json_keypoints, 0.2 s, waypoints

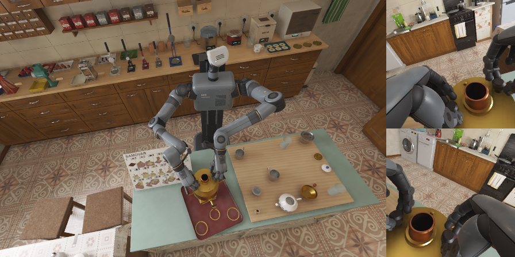R 683 -131 279, -11 33 -94, 94 33 1, 23, tips 14 27 123, 25 67 125, 6 65 123, -13 41 58. L 640 -31 280, 12 -33 -94, -94 -33 0, 22, tips 21 -29 123, 25 -68 124, 6 -69 124, -13 -41 57. Base. Camera 1034 -65 1238, -60 -7 -80, -1 100 -8
{"right": {"points": [695.6, -170.8, 391.5, 662.7, -138.2, 278.7, 703.1, -124.0, 279.2], "thumb": [14.3, 26.7, 123.0], "index": [25.3, 67.1, 124.8], "middle": [5.6, 64.9, 123.1], "ring": [-13.4, 41.0, 57.8]}, "left": {"points": [625.9, 8.3, 392.2, 620.1, -37.9, 279.6, 660.0, -24.0, 279.8], "thumb": [20.7, -29.4, 123.2], "index": [25.4, -67.6, 124.2], "middle": [5.6, -68.8, 123.7], "ring": [-13.4, -41.0, 57.0]}, "base": [0.0, 0.0, 0.000]}

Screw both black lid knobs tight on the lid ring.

{"right": {"points": [695.8, -169.8, 392.5, 662.8, -139.1, 279.3, 702.3, -123.9, 279.8], "thumb": [14.3, 26.8, 123.0], "index": [25.1, 66.7, 124.6], "middle": [5.6, 64.9, 123.0], "ring": [-13.5, 40.8, 57.1]}, "left": {"points": [625.4, 8.2, 391.7, 621.6, -37.8, 279.1, 659.2, -23.6, 279.3], "thumb": [20.8, -29.8, 123.4], "index": [25.4, -66.6, 124.2], "middle": [5.6, -66.6, 123.6], "ring": [-13.3, -41.3, 57.8]}, "base": [0.0, 0.0, -0.001]}
